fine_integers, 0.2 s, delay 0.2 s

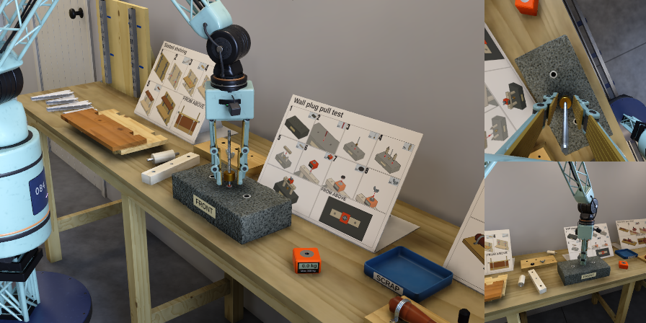R 752 -237 110, 0 1 -100, -99 -13 0, 40. Base. Camera 877 -1684 766, -6 92 -39, 100 7 1
75206,-23703,10958,-23535,20727,53,4035,0,0,0

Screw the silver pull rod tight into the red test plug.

75165,-23710,10925,-28942,12109,-40,4035,-6,3,2
